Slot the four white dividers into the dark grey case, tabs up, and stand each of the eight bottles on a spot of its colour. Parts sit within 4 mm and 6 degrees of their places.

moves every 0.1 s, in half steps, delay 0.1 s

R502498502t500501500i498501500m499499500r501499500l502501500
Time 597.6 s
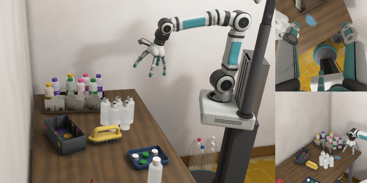C524 R530647661475596512591519536159t500410647i585472647m553572647r447572647l415472647e645577669

Rt500503500i495502501m497495501r503495501l505502501
Rt500526507i487504504m490486505r510486505l516505505
Rt500527507i486504504m490486505r510486505l516505505
Rt500527506i488504503m490486504r510486504l516505504
Rt500528502i492503501m490486503r510486503l517505503
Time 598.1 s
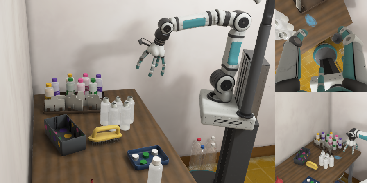C524 R530647661475596512591519536123t500437654i571477651m543559651r457559651l431477651e645577669

Rt500528500i494502500m490486502r510486502l517505502
Rt500527498i495502500m490486501r510486501l517506501
Rt500526495i495502500m490486500r510486500l517506500
Rt500520493i495502499m490486499r510486499l516506499
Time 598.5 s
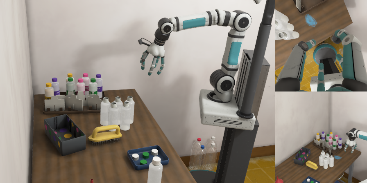C524 R530647661475596512591519536075t500470653i565479651m531543653r469543653l450484653e645577669

Rt500514494i495501499m490486498r510486498l516505498
Ri495501499m490486497r510486497l516505497
Rt500502499i495501499m491488497r509488497l516505496
Ri495502499m492489497r508489497l516505495
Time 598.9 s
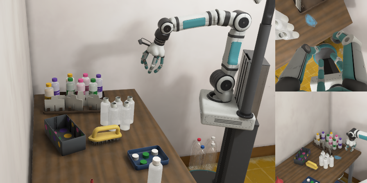C524 R530647661475596512591519536039t500484647i559481649m519527651r481527651l469490650e645577669

Ri495502498m493490497r507490497l515505494
Ri495502498m493491497r507491497l515505493
R501498504i495502498m494492498r506492498l514505493
Ri497501499l514504492
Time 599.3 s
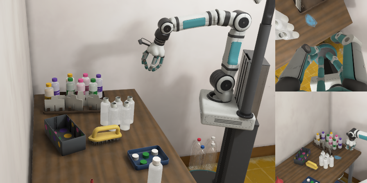C524 R530647661475596512591519536022t500484647i552483647m512516647r488516647l487496643e645577669

Rl513504491
Rl513504491
Rl512504490
Rl511504489
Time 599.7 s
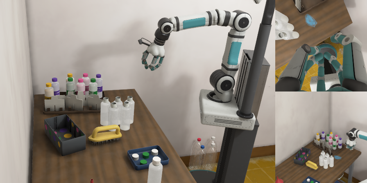C524 R530647661475596512591519536017t500484647i551484647m509513647r491513647l502501633e645577669

R502494502l511504489
R502484502l510503488e502486500
R502474502l509503488e502474500
R502468502l509503488e500464500
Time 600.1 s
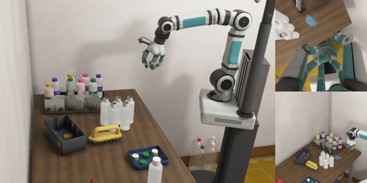C524 R530644661475596512591519536017t500484647i551484647m509513647r491513647l514505619e645574669

R502462502l507502488e500460500
R502452502l505501490e502458500
R502444502l502501493e502460500
R502450502l501500494e502460500
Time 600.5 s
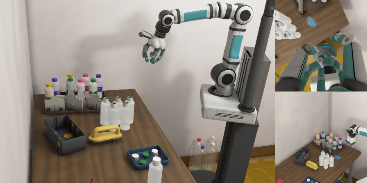C524 R530634661475596512591519536017t500484647i551484647m509513647r491513647l521507607e646565669

R501458504l500500495e500460500
R501462504l500500495e500460500
R502462502l500500495e500460500
R502460502l500500495e500460500
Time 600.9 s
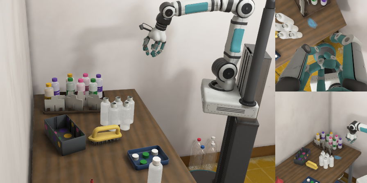C524 R530624661475596512591519536017t500484647i551484647m509513647r491513647l521507600e646556669

R502460502l499500495e500460500
R502458502l499500495e500460500
R502458502l499500496e500460500
R502460502e500460500
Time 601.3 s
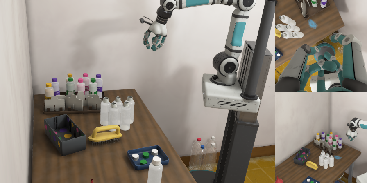C524 R530616661475596512591519536017t500484647i551484647m509513647r491513647l520507595e646548669

R502458502e500460500
R502460502l500500499e500460500
R502462502e500460500
R502460502e500460500
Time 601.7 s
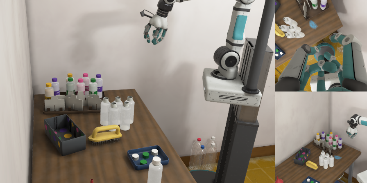C524 R530608661475596512591519536017t500484647i551484647m509513647r491513647l520507593e646539669

R501460504e500460500
R501458504e500460500
R502458502e500460500
R502460502e500460500
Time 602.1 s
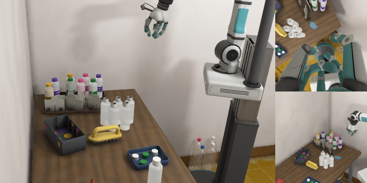C524 R530599661475596512591519536017t500484647i551484647m509513647r491513647l520507593e646530669

R502460502e500460500
R502458502e500460500
R502458502e500460500
R501460504e500460500
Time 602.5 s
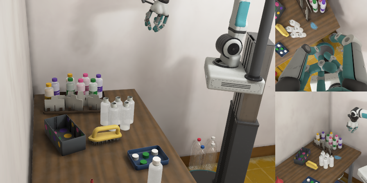C524 R530590661475596512591519536017t500484647i551484647m509513647r491513647l520507593e646521669

R501462504e500460500
R502466502e500460500
R502472502e498460500
R502480502e500474500
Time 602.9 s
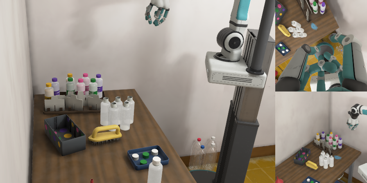C524 R530582661475596512591519536017t500484647i551484647m509513647r491513647l520507593e645513669

Re500490500
hold
hold
B501502500
B506509500
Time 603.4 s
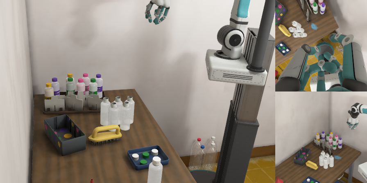C524 R530582661475596512591519536017t500484647i551484647m509513647r491513647l520507593e645511669

B514520500
B522532500
B528541499
B532548499
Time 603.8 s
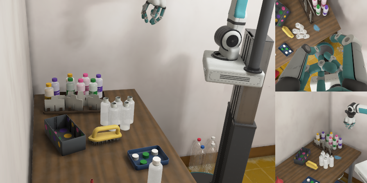C524 R520582650475596511591519536017t500484647i551484647m509513647r491513647l520507593e635511658

B534550500
B533549500
B530544500
B526538499
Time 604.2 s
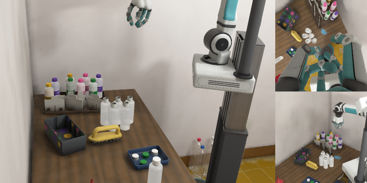C524 R500582628476596512591519536017t500484647i551484647m509513647r491513647l520507593e618511639

B520528500
B512517500
R507496507
hold
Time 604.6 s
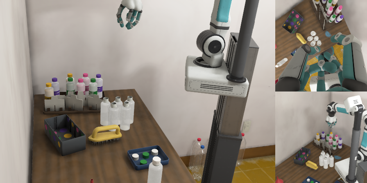C524 R495582623476596512591519536017t500484647i551484647m509513647r491513647l520507593e611511632

hold
hold
hold
hold
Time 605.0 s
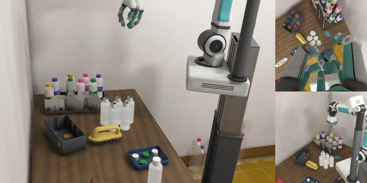C524 R495582624475596512591519536017t500484647i551484647m509513647r491513647l520507593e611511632

hold
hold
R497502506500496500500
R489508508498492498500
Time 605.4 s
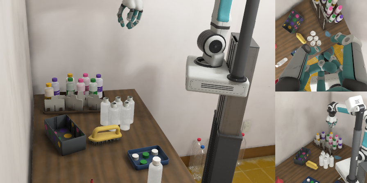C524 R495582624475596512591519537017t500484647i551484647m509513647r491513647l520507593e610511632

R474518514498486498500
R459528520498480498500
R448538525499472496500
R439542528499466494500
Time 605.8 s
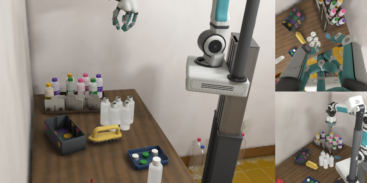C524 R487588627477597507585517550017t500484647i551484647m509513647r491513647l520507593e601511631

R435544529499464494500
R433546531499464494500
R435546531499464494500
R435546529499464494500
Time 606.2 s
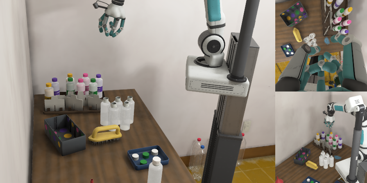C524 R472598633482598500569513571017t500484647i551484647m509513647r491513647l520507593e583513631

R437544529501464494500
R437544529501462494500
R437544529501462494500
R435546529503464496500
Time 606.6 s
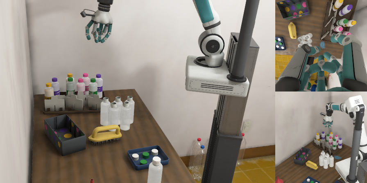C524 R456610640489599496544509590017t500484647i551484647m509513647r491513647l520507593e563520634

R435548529503464496500
R435550527503464494500
R435554527503464494500
R435560529505464497500
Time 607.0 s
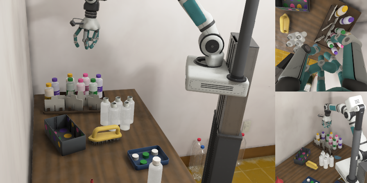C524 R441622646495600496518505598017t500484647i551484647m509513647r491513647l520507593e545532637

R437570529505464497500
R442578526505466497500
R446584523505470497500
R452588521504474499500
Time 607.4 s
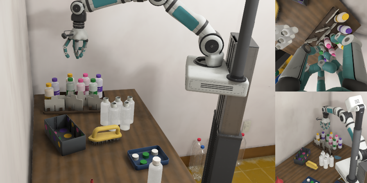C524 R429637651499600498496502600017t500484647i551484647m509513647r491513647l520507593e529551640

R463594517502478498500
R474596514502482500500
R484586510502490500500
R491570507502494502500
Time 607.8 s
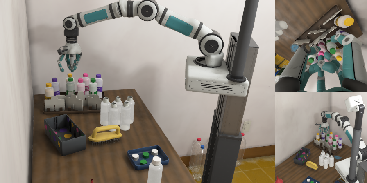C524 R422658654501600499483501599017t500484647i551484647m509513647r491513647l520507593e520568642

R497548504
R502528502
R504510501
hold
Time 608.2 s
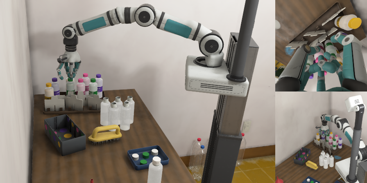C524 R422666654500600500481500598017t500484647i551484647m509513647r491513647l520507593e519572642

R504498501500500500500
hold
R502498502
R498500502
R493506503
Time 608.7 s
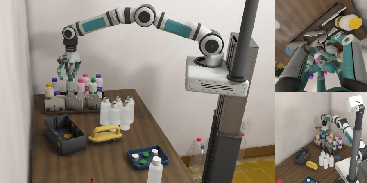C524 R421666654500600500481500598017t500484647i551484647m509513647r491513647l520507593e519573642

R492516503
R492528503
R496542501
R500552500502500500500
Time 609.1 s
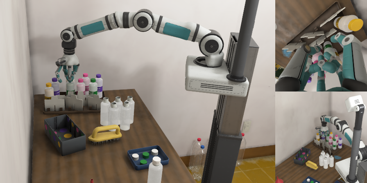C524 R419672654500600500481500598017t500484647i551484647m509513647r491513647l520507593e517581642

R504562501
R504566501500500500500
R504556503
R504542503
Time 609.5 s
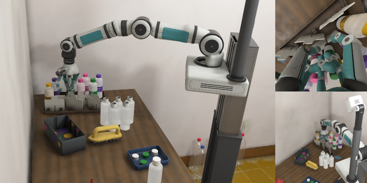C524 R419686654501600500482500598017t500484647i551484647m509513647r491513647l520507593e515590642

R504526503
R504516501
R502504500
hold
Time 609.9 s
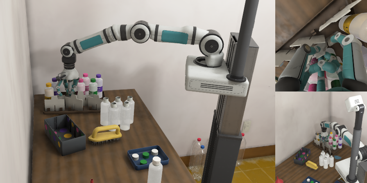C524 R419690654500600500482500598017t500484647i551484647m509513647r491513647l520507593e515594642

R504498503
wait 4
R506496501
hold
R504496501
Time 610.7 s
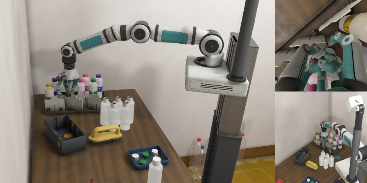C524 R419690654500600500482500598017t500484647i551484647m509513647r491513647l520507593e515593642

hold
hold
Rt500517494m492489493r508489493
Rm491488492r509488492
Rt500516494m492488492r508488492
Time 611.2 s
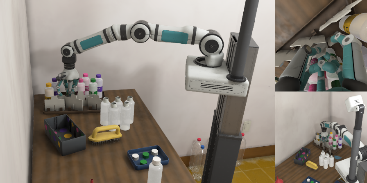C524 R419690654500600500482500598003t500493645i551484647m506508644r494508644l520507593e515593642

Rt500516492m491489491r509489491
Rt500519489
Rt500520488
hold
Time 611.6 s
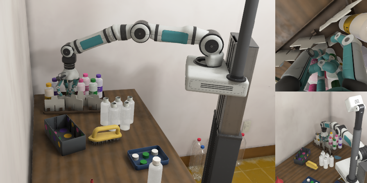C524 R419690654500600500482500598002t500496645i551484647m506509645r494509645l520507593e515593642

Rt500518488m491487490r509487490
Rt500517488
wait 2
R504490501
R504482501
R504468503
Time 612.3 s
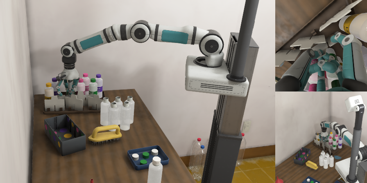C524 R419689654500600500482500598002t500496645i551484647m506509645r494509645l520507593e515591642

R504460503
R504462503
R504474501
hold
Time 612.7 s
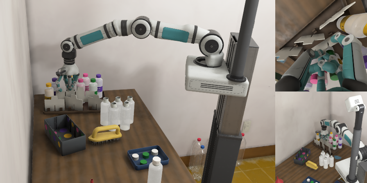C524 R419682654500600500482500598002t500496645i551484647m506509645r494509645l520507593e515586642

hold
hold
R504488503
R504476503
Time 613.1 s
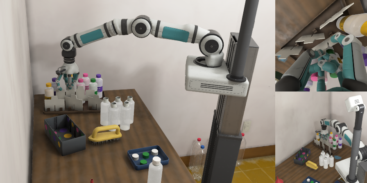C524 R419681654500600500481500598002t500496645i551484647m506509645r494509645l520507593e516586642

R504460501
R504446501
R504426501
R504416503
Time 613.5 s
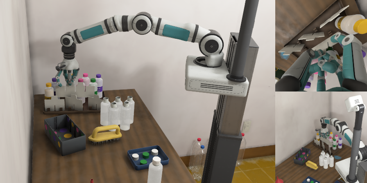C524 R419672654500600500482500598002t500496645i551484647m506509645r494509645l520507593e517579642

R504418503
R504432499
R505450491500494500500
R507466479500486500500
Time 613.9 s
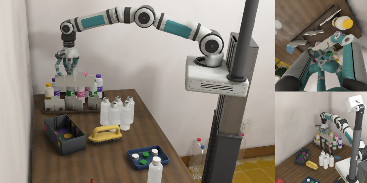C524 R419656654500600500481500598002t500496645i551484647m506509645r494509645l520507593e519572641

R509480467500480498500
R510488457498474498500
R513498449498468500500
R515500441500464500500
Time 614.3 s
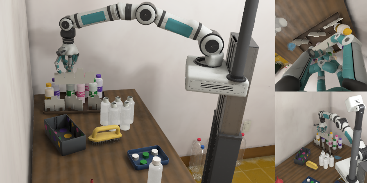C524 R421653646501600500465500594002t500496645i551484647m506509645r494509645l520507593e520567637

R515502439500462500500
R513504439498462500500
R513504439498462500500
R515504439500462498500
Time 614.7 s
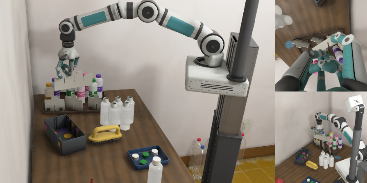C524 R423654632501600500440501580002t500496645i551484647m506509645r494509645l520507593e521564631

R515504439500462498500
R513504439500462500500
R513504437498462500500
R515504439498462500500
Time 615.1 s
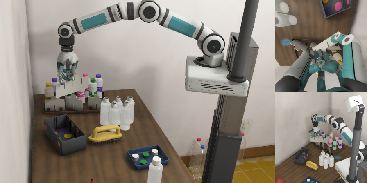C524 R425656618502600501419501559002t500496645i551484647m506509645r494509645l520507593e522563624

R515504439500462500500
R515502439500462500500
R515502439500462498500
R513504439500462498500
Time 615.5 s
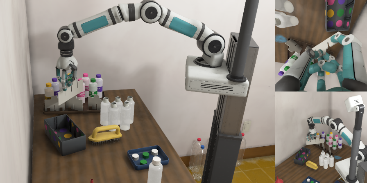C524 R427657602502600501405502530002t500496645i551484647m506509645r494509645l520507593e523563618

R513504439500462500500
R515504439500462500500
R515504439500462500500
R515504439500462500500
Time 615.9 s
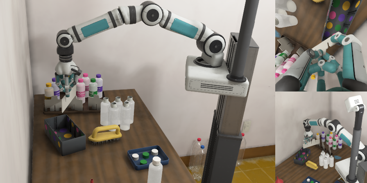C524 R429659590502600502400502505002t500496645i551484647m506509645r494509645l520507593e523565611

R515504439500462500500
R513502439500462500500
R513504439500462500500
R515506439500464500500
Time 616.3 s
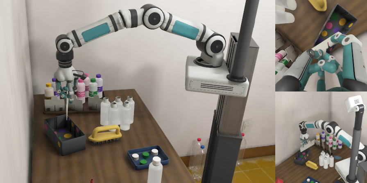C524 R431660576502600503403502476002t500496645i551484647m506509645r494509645l520507593e524568604

R515506441500466500500
R514508447500468500500
R512516457500472500500
R509518469500478500500
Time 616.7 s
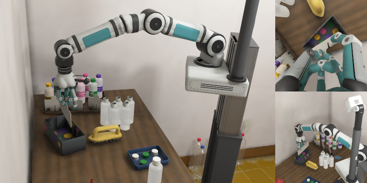C524 R434663563501600504414503450002t500496645i551484647m506509645r494509645l520507593e524573598

R507518483500486500500
R503514492
R504508499
hold
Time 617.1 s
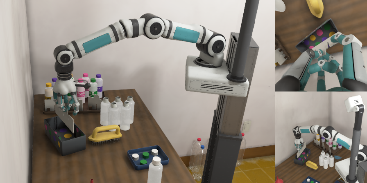C524 R434667560501600504417503444002t500496645i551484647m506509645r494509645l520507593e524576597

hold
hold
R503506505
R501516504500498502500
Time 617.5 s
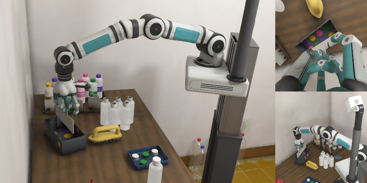C524 R434667560501600504417503445002t500496645i551484647m506509645r494509645l520507593e524576597

R501524504
R504528503
R504530503
R504530503
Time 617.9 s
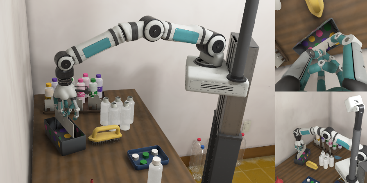C524 R434674560500600504417503444002t500496645i551484647m506509645r494509645l520507593e523579597

R504538503
R504550503
R502554502
R502550502
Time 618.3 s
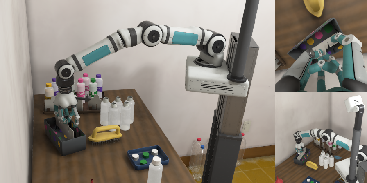C524 R434686560501600504417503444002t500496645i551484647m506509645r494509645l520507593e522586596

R504536503
R504520503
R504506503
hold
